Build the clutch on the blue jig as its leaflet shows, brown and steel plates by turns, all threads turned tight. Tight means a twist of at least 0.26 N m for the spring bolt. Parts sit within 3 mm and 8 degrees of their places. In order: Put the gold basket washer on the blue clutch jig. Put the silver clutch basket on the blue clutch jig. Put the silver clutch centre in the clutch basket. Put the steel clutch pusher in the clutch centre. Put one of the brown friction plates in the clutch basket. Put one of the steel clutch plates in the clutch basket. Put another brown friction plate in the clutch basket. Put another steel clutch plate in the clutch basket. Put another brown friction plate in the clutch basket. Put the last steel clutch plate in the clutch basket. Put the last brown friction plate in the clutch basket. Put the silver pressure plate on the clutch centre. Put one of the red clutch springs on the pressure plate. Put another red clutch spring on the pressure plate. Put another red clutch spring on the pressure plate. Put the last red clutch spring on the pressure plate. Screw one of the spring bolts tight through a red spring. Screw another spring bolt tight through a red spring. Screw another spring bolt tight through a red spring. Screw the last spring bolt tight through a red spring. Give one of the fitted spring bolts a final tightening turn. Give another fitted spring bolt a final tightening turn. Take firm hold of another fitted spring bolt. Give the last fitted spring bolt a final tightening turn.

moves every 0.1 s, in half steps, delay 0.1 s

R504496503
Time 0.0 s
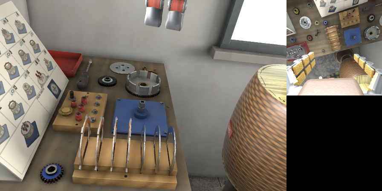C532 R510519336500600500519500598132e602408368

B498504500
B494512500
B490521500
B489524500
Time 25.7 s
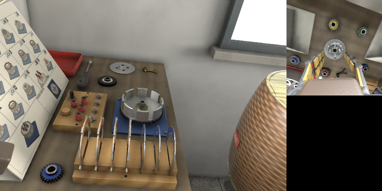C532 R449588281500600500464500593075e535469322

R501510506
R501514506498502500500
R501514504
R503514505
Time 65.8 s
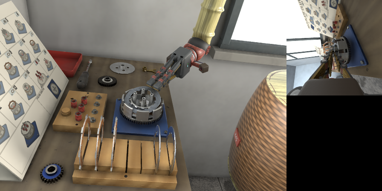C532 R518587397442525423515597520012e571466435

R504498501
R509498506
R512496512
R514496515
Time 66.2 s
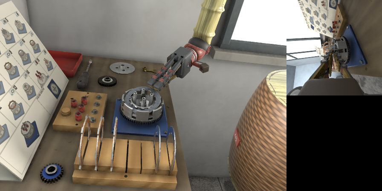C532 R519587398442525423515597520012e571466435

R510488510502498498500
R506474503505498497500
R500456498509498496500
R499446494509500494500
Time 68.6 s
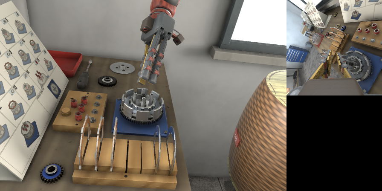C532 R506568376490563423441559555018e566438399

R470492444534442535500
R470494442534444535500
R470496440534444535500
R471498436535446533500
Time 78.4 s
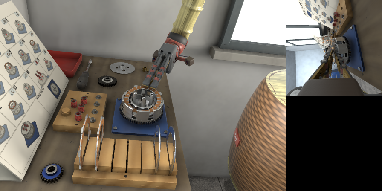C532 R514587399465525410509597523012e563471435

R512496523
R511494520500502500500
R509480508504508499500
R509464494507514495500
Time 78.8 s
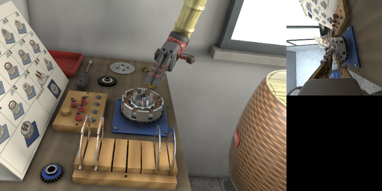C532 R516587404463525410510597523013e565471437

R511448484511520494500
R513442482511524494500
R511444486511522496500
R510454490509518496500
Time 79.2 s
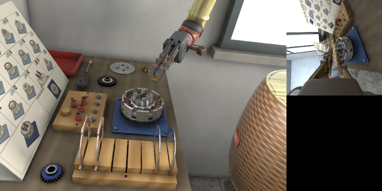C532 R519575401450534420518594528013e574453429

R505464493507514495500
R505474495505510497500
hold
R503494496
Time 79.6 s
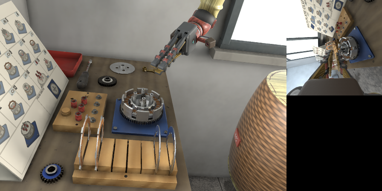C532 R519570400445538425523593530013e579445424

hold
hold
R502496480511484506505
R501494462522468512500
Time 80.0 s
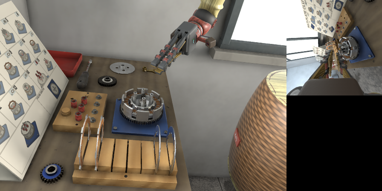C532 R519570399448539424520592533013e578445423

R500492443532452516500
R500492433539442519500
R501492429543436522500
R501492429545434522500
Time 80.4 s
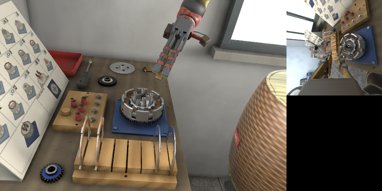C532 R519570388468551420495583555018e575440415

R501492429543434522500
R500490431543434522500
R500492431542436524500
R500492433544436524500
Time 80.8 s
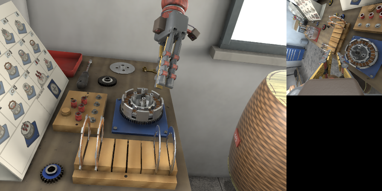C532 R519568374495572431454560566018e572431397

R500492433543436522500
R498490433543436522500
R498492433543436522500
R498496433543436522500
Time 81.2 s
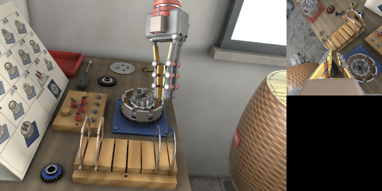C532 R518568360508590457419531550018e576424378

R498500433541438522500
R498506433537442521500
R499508441531450518500
R499508451526460515500
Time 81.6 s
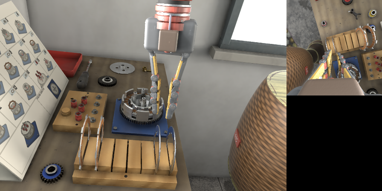C532 R517569344505599491401506512018e582420360

R500504467516474511500
R502502480509484506500
R501498492504492503500
hold
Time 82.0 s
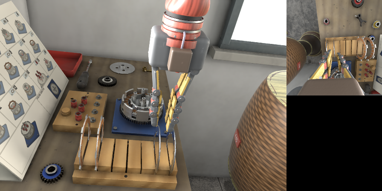C532 R517570339500600500400500498018e583420355

hold
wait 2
R504498503
R505498505
hold
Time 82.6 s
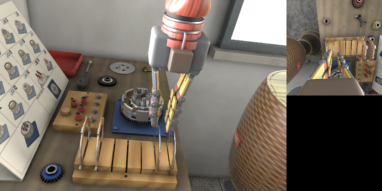C532 R517570339500600500400500498018e583420355

R503496505
hold
hold
R502506500
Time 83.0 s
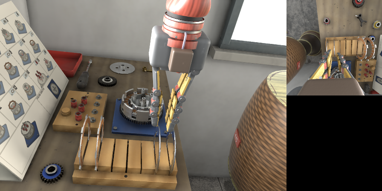C532 R517570340500600500400500498018e583420355

R502516500
R502520500
R500516500
R502512500
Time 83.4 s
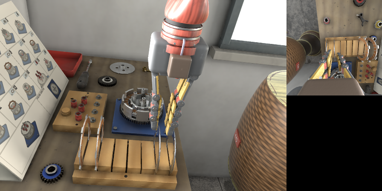C532 R517573339500600500400500498018e581421355

R504512503
R504512503
R502512502
hold
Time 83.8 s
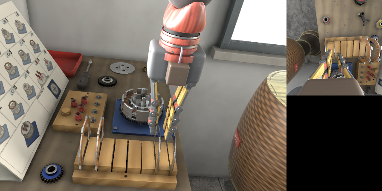C532 R517577339500600500400500498018e578423354

R502500500
hold
R504496501502500500482
hold
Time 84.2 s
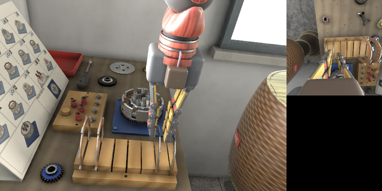C532 R517578339500600500400500498018e578423354

hold
R502498502
hold
hold
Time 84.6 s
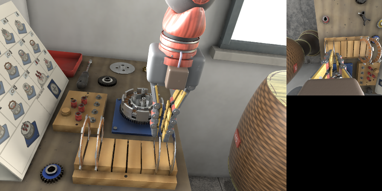C532 R517578339500600501400500498002e578423354

hold
hold
R504474503
R504450503
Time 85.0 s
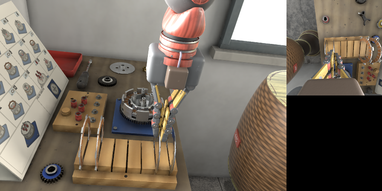C532 R517578339500600501400500498002e578423354

R502436500
R503440507498502500500
R498444532494506497500
R497448562489514494500
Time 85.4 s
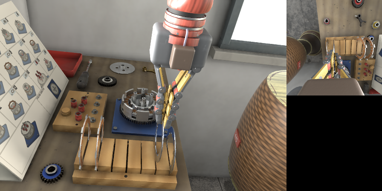C532 R517566340500600500400500498001e586418357

R494446588481522490500
R494448601476530487500
R491464594468540484500
R489486581463550479500
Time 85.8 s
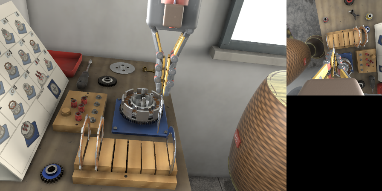C532 R515557355505599487401507512001e589416365

R491508570458558476500
R492516566454560475500
R497520562452560475500
R501520563454560475500
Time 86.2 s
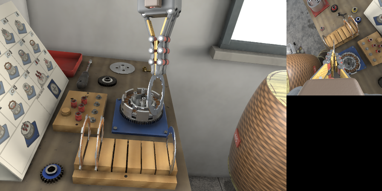C532 R513558372509587451418534546001e576423384

R505522560453560477500
R508522556453560477500
R509524550454560475500
R510524547454560475500
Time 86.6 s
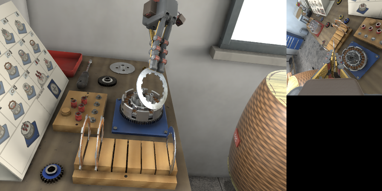C532 R513562384495565424450564558001e570435404

R512526543454560475500
R513524541453560477500
R515528531455556478500
R514532525459552478500
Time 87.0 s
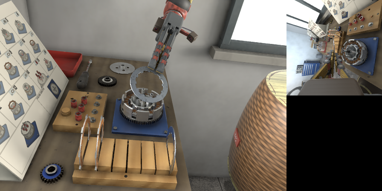C532 R515568394469540414486588546001e571447422

R512536514465546481500
R510536510470538484500
R509536506478528488500
R506534503485520491500
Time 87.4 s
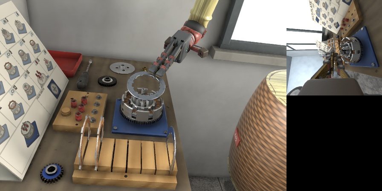C532 R518576397447525419509597524001e572458432

R504530501492512497500
R502522498
R502512498
Re486502510
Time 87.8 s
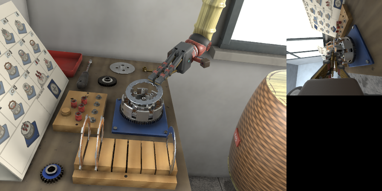C532 R518582398442522422513598518001e571464435

hold
hold
R502506498
R503514496500500500500
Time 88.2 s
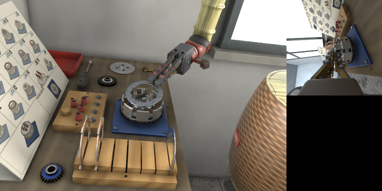C532 R518583398442523422513597518001e571464435

R503518496
R502516498
R502508498
hold
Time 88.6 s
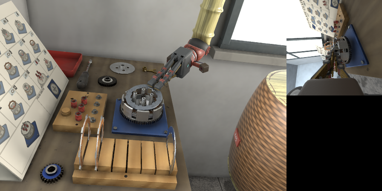C532 R518586398442522422514597518001e570467437

hold
hold
hold
R501498496
R499498496
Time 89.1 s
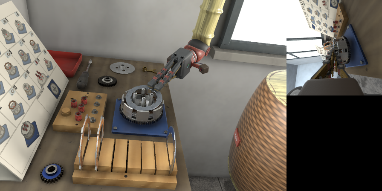C532 R518587398442522422513597518001e570468437

hold
R501496496
hold
hold
